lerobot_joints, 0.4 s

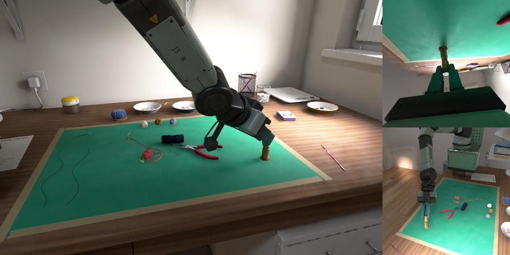R joints 24 76 33 79 -13 -11 -33, 716 -16 66, 73 26 -64, -34 94 0, 17. Camera 411 -501 327, 22 89 -40, 97 -24 -1
{"j1.pos": 24.4, "j2.pos": 76.0, "j3.pos": 32.9, "j4.pos": 78.6, "j5.pos": -12.5, "j6.pos": -11.4, "j7.pos": -33.4, "grip.pos": 19}

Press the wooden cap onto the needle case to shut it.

{"j1.pos": 20.8, "j2.pos": 74.9, "j3.pos": 29.2, "j4.pos": 75.0, "j5.pos": -9.4, "j6.pos": -5.7, "j7.pos": -32.1, "grip.pos": 0}
